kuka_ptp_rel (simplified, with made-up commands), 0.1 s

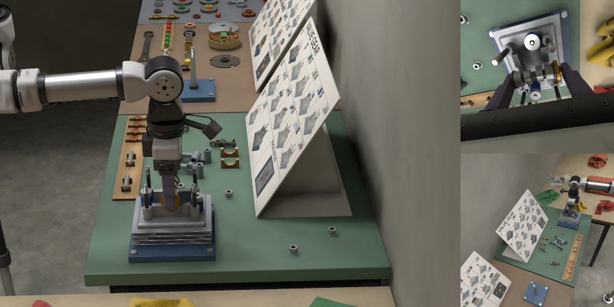R joints 88 104 -88 92 -76 92 5, 650 -350 111, 0 0 -100, 0 -100 0, 75. Torso joints 583. Base. Camera 749 -1532 890, 1 86 -51, 100 -2 -1

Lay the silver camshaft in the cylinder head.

PTP_REL {A1 0.12, A2 -0.17, A3 -0.15, A4 0.15, A5 -0.17, A6 -0.18, A7 -0.02}
GRIP(65.5)
